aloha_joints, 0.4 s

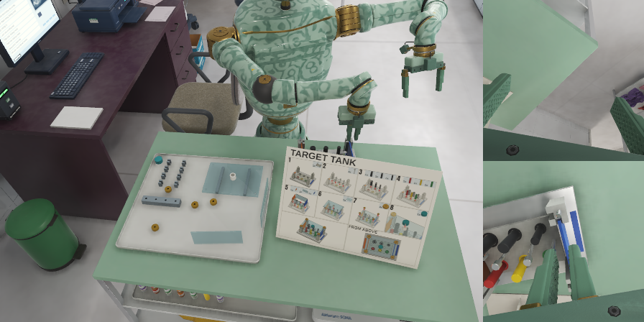R joints 95 -12 -82 62 122 -118 127, 482 118 139, 0 0 -100, 25 97 0, 13. L joints 135 85 -110 127 119 -102 74, 428 378 231, 38 0 -92, 0 100 0, 110. Torso joints 307. Base. Camera 1342 -380 1056, -68 9 -73, 21 97 -8
[2.360, 1.481, -1.922, 2.221, 2.079, -1.776, 1.294, 1.00, 1.651, -0.207, -1.427, 1.083, 2.136, -2.061, 2.223, 0.12, 0.307, 0.000, 0.000, 0.000]

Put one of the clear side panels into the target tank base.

[2.361, 1.482, -1.921, 2.222, 2.079, -1.777, 1.294, 1.00, 1.658, -0.210, -1.425, 1.076, 2.147, -2.069, 2.224, 0.12, 0.307, 0.000, -0.001, 0.005]
